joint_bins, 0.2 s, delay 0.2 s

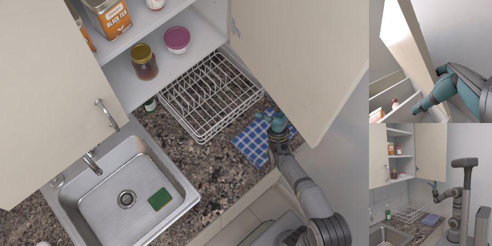R joints 3 -8 -22 132 -2 -96 94, 398 -138 1423, 56 39 73, -3 -87 49, 81, tips 13 -8 104, 17 87 105, 4 86 106. Torso joints 594. Camera 125 277 2341, 38 -20 -91, -63 -77 -9

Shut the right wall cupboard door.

116 136 141 121 138 129 111 254 128 128 128 128 128 127 127 128 128 128
